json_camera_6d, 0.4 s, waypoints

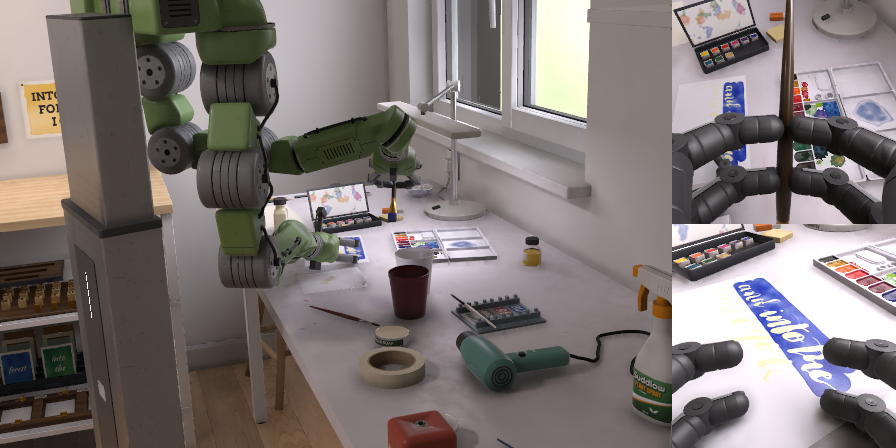R 8 64 2070, 42 10 90, 90 8 -43, 46, tips 18 -31 131, 18 31 131, -18 31 131, -18 -31 131. L 132 -101 1946, 7 35 94, 99 5 -9, 1, tips 19 9 130, 18 -8 131, -18 -9 130, -18 10 130. Base. Camera 649, -5 -96 -27
{"right": {"position": [0.008, 0.064, 2.070], "rotation": [0.112, -0.992, 0.059, 0.899, 0.076, -0.432], "gripper": 0.046, "thumb": [0.018, -0.031, 0.131], "index": [0.018, 0.031, 0.131], "middle": [-0.018, 0.031, 0.131], "ring": [-0.018, -0.031, 0.131]}, "left": {"position": [0.132, -0.101, 1.946], "rotation": [0.079, -0.936, 0.342, 0.995, 0.050, -0.091], "gripper": 0.001, "thumb": [0.019, 0.009, 0.130], "index": [0.018, -0.008, 0.131], "middle": [-0.018, -0.009, 0.130], "ring": [-0.018, 0.010, 0.130]}, "base": [0.000, 0.000, 0.000]}

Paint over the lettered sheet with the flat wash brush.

{"right": {"position": [0.010, 0.079, 2.072], "rotation": [0.116, -0.991, 0.060, 0.893, 0.077, -0.444], "gripper": 0.046, "thumb": [0.018, -0.031, 0.130], "index": [0.018, 0.031, 0.130], "middle": [-0.018, 0.037, 0.133], "ring": [-0.018, -0.045, 0.135]}, "left": {"position": [0.158, -0.083, 1.851], "rotation": [0.063, -0.970, 0.235, 0.984, 0.021, -0.176], "gripper": 0.000, "thumb": [0.018, -0.009, 0.116], "index": [0.018, 0.020, 0.108], "middle": [-0.018, 0.020, 0.104], "ring": [-0.018, -0.020, 0.106]}, "base": [0.000, 0.000, 0.000]}
